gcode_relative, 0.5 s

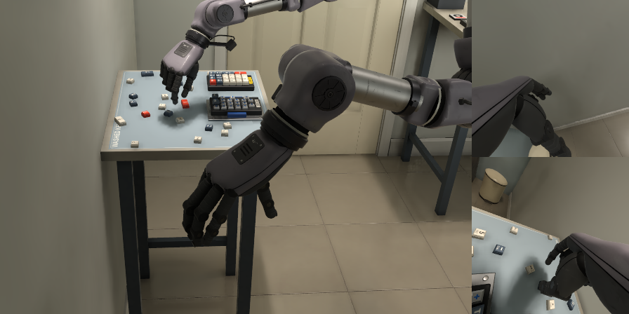R 365 -335 65, 15 -11 -98, 79 61 6, 19, tips 15 23 124, 22 69 125, 5 43 74, -11 40 66, -27 37 59. L 487 385 215, 0 0 -100, -100 0 0, 96, tips 15 12 123, 26 -105 124, 5 -106 125, -16 -106 122, -40 -102 103. Base. Camera 724 992 700, -32 -80 -51, -94 35 4

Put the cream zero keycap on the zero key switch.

T1 G91 G1 X120.6 Y-15.4 Z-23.4 A-6.4 B-9.7 C-22.6 S18.5
